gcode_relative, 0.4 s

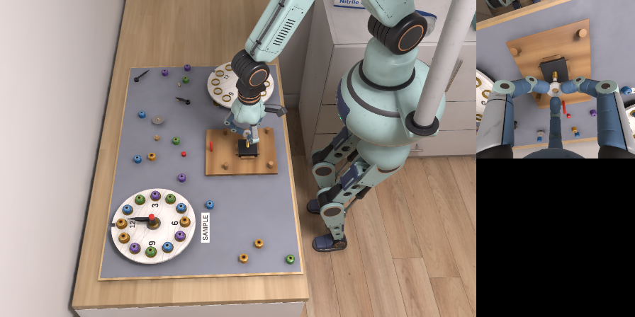R 403 189 97, 0 0 -100, 69 72 0, 21, tips 0 -19 133, 16 9 132, -17 9 133. Base. Camera 469 1031 1126, -3 -59 -81, -100 4 0

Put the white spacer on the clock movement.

G91 G1 X-1.7 Y-0.8 Z-11.6 A0.0 B0.0 C0.0 S6.4
